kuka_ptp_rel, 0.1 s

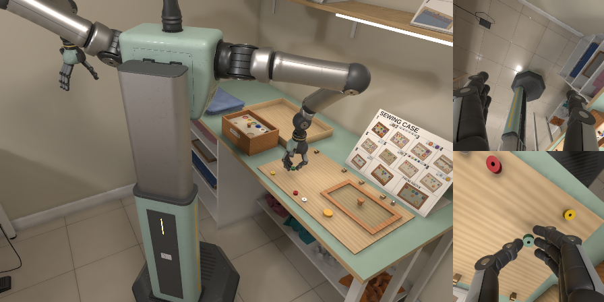R joints 66 91 -112 119 -47 -20 28, 263 -452 60, 1 1 -100, 15 99 1, 17, tips 0 -18 145, 23 16 146, 0 17 147, -23 16 146. L joints 43 138 -52 135 -66 24 -101, 198 526 370, 1 0 -100, 90 -43 1, 126, tips 0 76 145, 23 -74 147, 0 -74 147, -23 -74 147. Torso joints 859. Base. Camera -931 -437 917, 80 20 -56, 26 -97 2

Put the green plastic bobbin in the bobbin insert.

R: PTP_REL {A1 1.42, A2 0.11, A3 2.34, A4 1.88, A5 -4.02, A6 0.56, A7 3.05}
R: GRIP(2.2)
L: PTP_REL {A1 -0.05, A2 -0.05, A3 0.06, A4 -0.01, A5 -0.02, A6 0.00, A7 0.05}
